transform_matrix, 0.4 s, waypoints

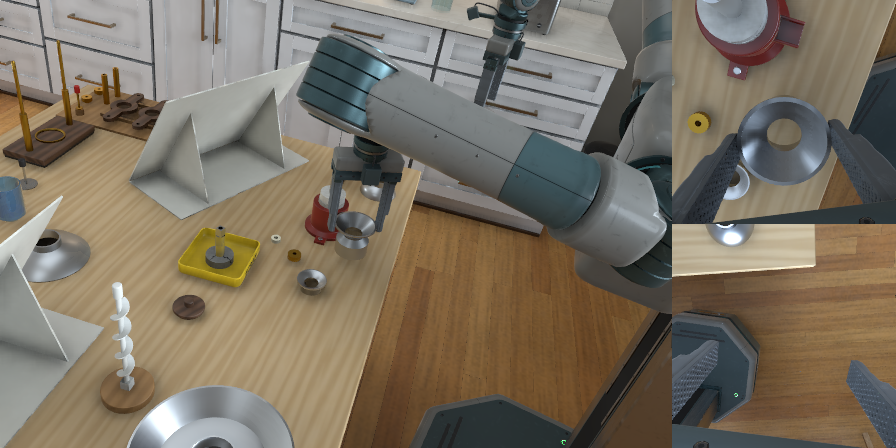R 419 -369 258, 0 0 -100, 0 -100 0, 128. L 529 59 103, 0 0 -100, -81 -59 0, 87. Base. Camera 218 970 791, 29 -76 -59, -88 -45 14
right matrix: 1.000 0.000 -0.002 0.419 0.000 -1.000 0.002 -0.369 -0.002 -0.002 -1.000 0.258; gripper: 0.128
left matrix: 0.592 -0.806 0.000 0.529 -0.806 -0.592 -0.003 0.059 0.002 0.002 -1.000 0.103; gripper: 0.087
base: 0.000 0.000 0.000

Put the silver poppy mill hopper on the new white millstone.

right matrix: 1.000 0.000 -0.001 0.419 0.000 -1.000 0.001 -0.369 -0.001 -0.001 -1.000 0.258
left matrix: 0.374 -0.927 -0.004 0.572 -0.927 -0.374 -0.001 0.022 -0.001 0.004 -1.000 0.270; gripper: 0.077
